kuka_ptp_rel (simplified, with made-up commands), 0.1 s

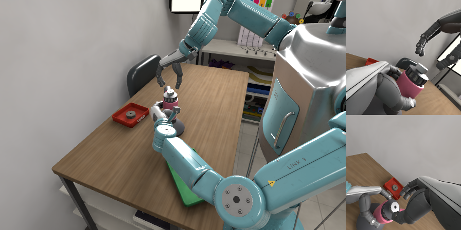R joints 127 23 -109 110 74 -82 105, 519 -89 222, 0 0 -100, 96 -29 0, 46, tips 15 16 125, 24 77 126, 6 77 125. L joints 60 22 -68 78 128 -28 4, 517 -91 116, -41 -88 -22, -91 42 0, 52, tips 15 -12 124, 22 -79 126, 4 -79 126. Torso joints 258. Base. Camera 425 541 541, 10 -80 -59, -99 -13 0

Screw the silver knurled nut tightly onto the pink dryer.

R: PTP_REL {A1 0.34, A2 0.49, A3 0.24, A4 0.38, A5 0.26, A6 -0.10, A7 -0.44}
R: GRIP(45.8)
L: PTP_REL {A1 -0.03, A2 0.05, A3 0.08, A4 -0.03, A5 0.02, A6 -0.10, A7 -0.06}
L: GRIP(37.6)
L: SET_thumb({thumb_x -1.4, thumb_y 19.2, thumb_z 4.9})
L: SET_index({index_x 0.5, index_y -11.8, index_z 2.7})
L: SET_middle({middle_x -0.1, middle_y -6.3, middle_z 1.7})
